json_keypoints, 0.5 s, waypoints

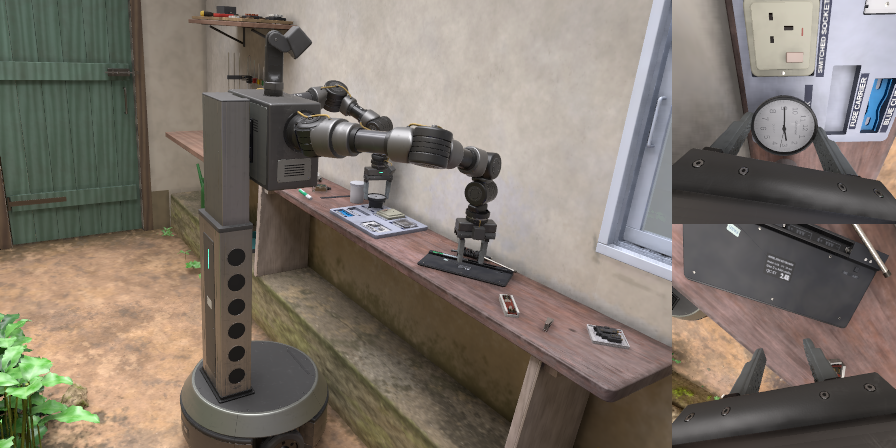R 433 -590 893, 0 0 -100, 87 -49 -1, 53. L 572 106 875, -1 0 -100, -97 22 1, 82. Base. Camera -716 -1680 1516, 49 80 -33, 86 -51 6
{"right": {"points": [433.8, -591.0, 1012.7, 401.5, -572.7, 892.9, 465.0, -608.3, 892.5]}, "left": {"points": [572.3, 105.9, 994.9, 522.0, 117.7, 875.3, 621.1, 95.0, 874.6]}, "base": [0.0, 0.0, 0.000]}

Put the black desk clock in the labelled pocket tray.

{"right": {"points": [436.9, -736.5, 1007.4, 405.1, -713.7, 887.6, 467.3, -758.7, 887.1]}, "left": {"points": [572.2, 106.0, 995.3, 524.8, 117.1, 875.6, 618.2, 95.6, 875.0]}}
